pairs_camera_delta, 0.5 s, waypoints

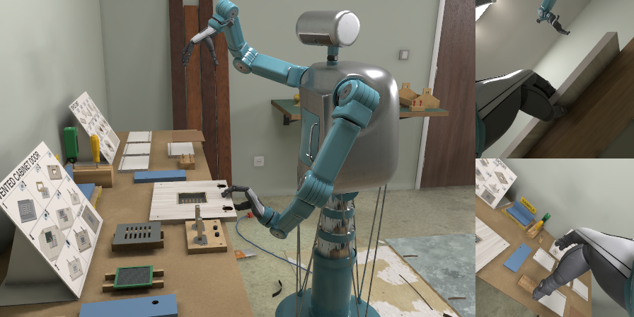R -143 -368 1736, -1 96 29, -99 4 -15, 96, tips 15 -12 123, 21 106 124, 4 106 125. L -43 140 1567, -99 3 -12, 1 99 11, 14, tips 19 -31 124, 20 -62 126, 3 -59 125. Base. Camera 602, 1 -96 -29

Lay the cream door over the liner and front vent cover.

R: position x=+0 y=+0 z=+0 rotation rx=+0.1 ry=-0.1 rz=+0.1 | L: position x=+21 y=-1 z=+2 rotation rx=+0.1 ry=+0.1 rz=-0.3 grip=+28 thumb thumb_x=-3 thumb_y=+17 thumb_z=-1 index index_x=+0 index_y=-15 index_z=+0 middle middle_x=+1 middle_y=-17 middle_z=+0 | base forward=+0 left=+0 turn_left=+0.0
